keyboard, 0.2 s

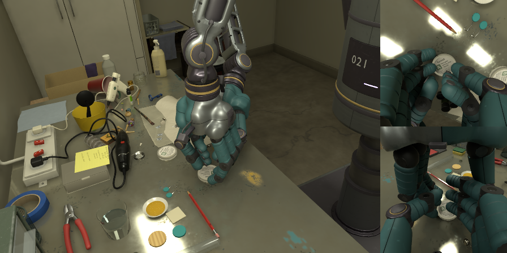R 9 526 662, -33 35 -88, -94 1 35, 6, tips 0 -18 231, 37 18 235, 0 17 234, -37 18 234. L -6 562 647, -2 100 2, -88 -2 47, 34, tips 0 32 232, 37 -30 235, 0 -30 235, -37 -33 235. Camera 610, -6 55 83, 99 10 0

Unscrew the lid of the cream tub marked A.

R> d1 w9 z9 thumb 0 -1 1 middle 0 1 1 L> x1 ring 0 1 0
